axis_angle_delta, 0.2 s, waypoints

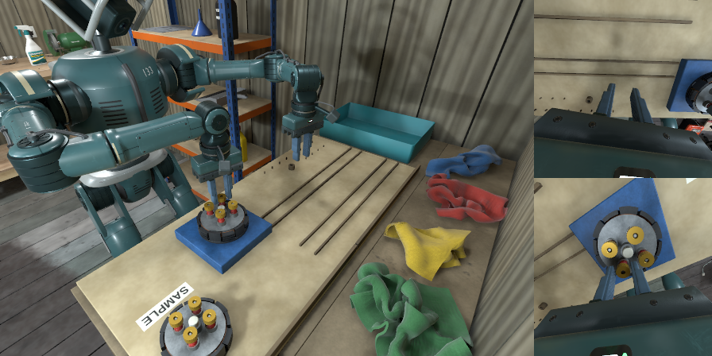R 449 6 121, 0 0 -100, -27 -96 0, 28. L 523 247 163, 1 -1 -100, -20 -98 1, 28. Base. Camera 917 -359 567, -54 63 -56, 76 65 -1

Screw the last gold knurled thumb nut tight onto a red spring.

right position: 0.0 0.0 0.0; rotation: 0.00 0.01 1.00 31.5; gripper: 0.0
left position: -0.1 0.0 0.0; rotation: -0.34 0.58 -0.74 0.2
base: 0.0 0.0 0.0
